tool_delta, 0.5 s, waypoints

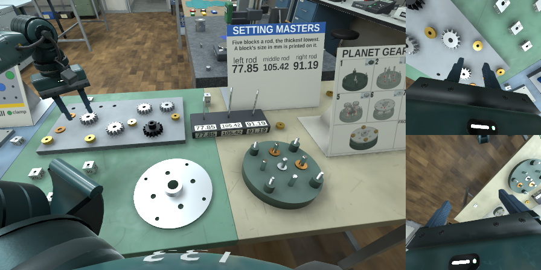R 430 110 74, 0 100 0, -86 0 51, 110. L -356 333 450, 1 100 -1, -79 0 -61, 44. Base. Head 30 43. Camera 444, 0 69 73, 100 0 0

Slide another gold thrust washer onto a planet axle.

R500500500 L416570521500500499500 B500500500 E500500
